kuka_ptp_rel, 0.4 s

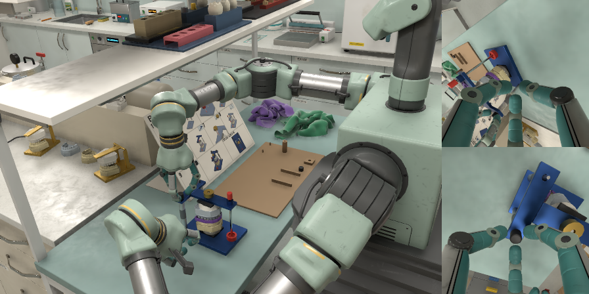R joints 95 -5 -96 68 -117 106 45, 519 98 148, 0 -2 -100, -99 11 -1, 25, tips 0 -21 146, 18 10 146, -17 10 146. L joints 24 53 -12 120 -119 107 106, 405 230 125, 9 -66 -75, -11 74 -67, 12, tips 0 15 147, 12 -7 146, -12 -7 147. Torso joints 445. Base. Camera -81 758 763, 50 -72 -48, -84 -54 -6

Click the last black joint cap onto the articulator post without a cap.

R: PTP_REL {A1 1.05, A2 0.28, A3 0.28, A4 0.46, A5 0.50, A6 0.75, A7 -0.21}
R: GRIP(28.3)
R: SET_thumb({thumb_x 0.0, thumb_y -1.5, thumb_z 1.0})
R: SET_middle({middle_x -0.9, middle_y 1.1, middle_z 0.9})
L: GRIP(12.5)
